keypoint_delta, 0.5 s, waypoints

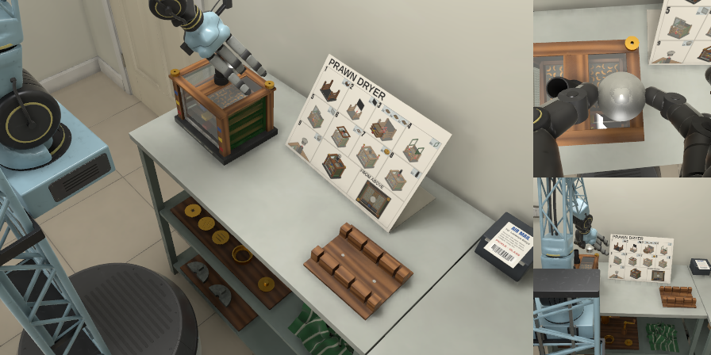R -92 764 1104, 44 84 32, 57 0 -82, 48, tips 0 -38 176, 30 95 175, 0 33 178, -30 103 173. Camera 1066, 0 74 67, 100 0 0

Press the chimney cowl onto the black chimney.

R470491556487499498483499534t500509498i500500500m500488497r500505497
